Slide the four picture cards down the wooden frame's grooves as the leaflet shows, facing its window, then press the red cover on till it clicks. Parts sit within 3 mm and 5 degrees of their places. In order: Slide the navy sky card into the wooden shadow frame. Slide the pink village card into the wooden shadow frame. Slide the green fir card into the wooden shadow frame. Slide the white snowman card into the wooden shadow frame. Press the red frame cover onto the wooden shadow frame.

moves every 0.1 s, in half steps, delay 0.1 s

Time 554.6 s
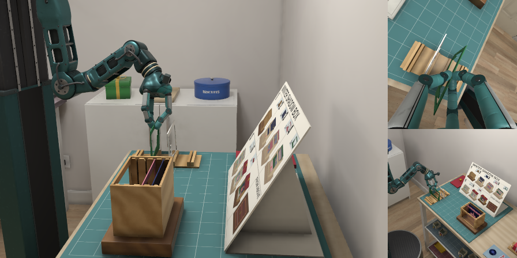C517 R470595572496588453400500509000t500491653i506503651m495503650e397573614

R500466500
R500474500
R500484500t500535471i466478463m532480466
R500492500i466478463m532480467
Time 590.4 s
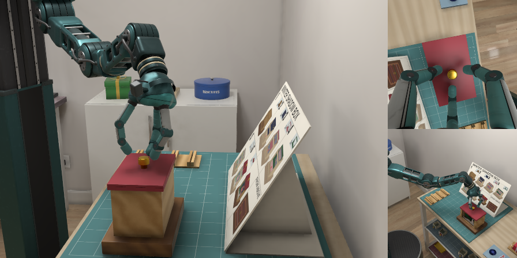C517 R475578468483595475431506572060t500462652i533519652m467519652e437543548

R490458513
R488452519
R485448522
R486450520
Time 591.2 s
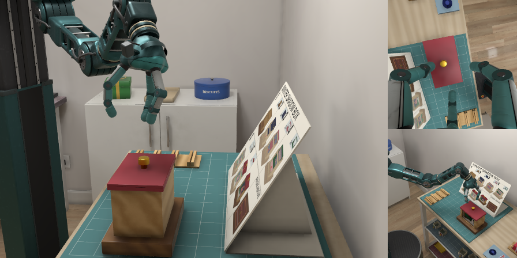C517 R470561474483595475431506572080t500452652i542524652m458524652e437542547

R499498501
hold
hold
hold
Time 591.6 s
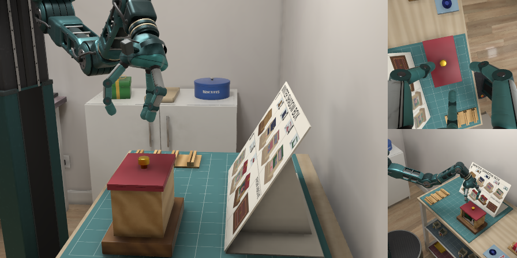C517 R470561474483595475431506572080t500452652i542524652m458524652e437542547

hold
hold
hold
hold
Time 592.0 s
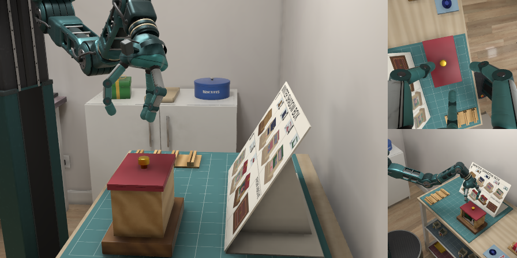C517 R470561474483595475431506572080t500452652i542524652m458524652e437542547

done
